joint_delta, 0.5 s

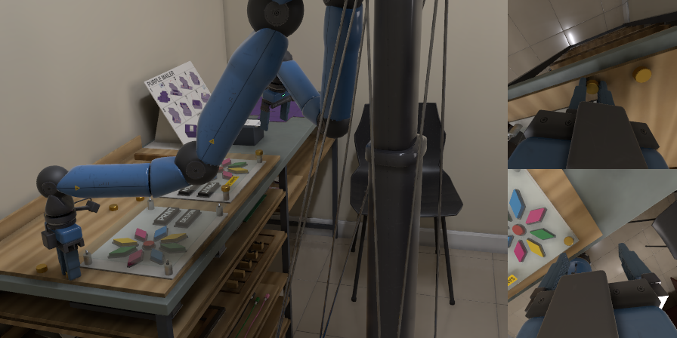R joints 35 1 122 0 -108 -20, 398 -437 972, 21 -15 -97, -27 -96 9, 94. L joints 27 24 67 0 -92 41, 528 441 845, 0 0 -100, 92 -38 0, 24. Torso joints 747. Base. Camera -429 1335 1533, 43 -83 -35, -90 -44 -5

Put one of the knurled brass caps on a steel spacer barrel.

L501492537502476499492 B500500500
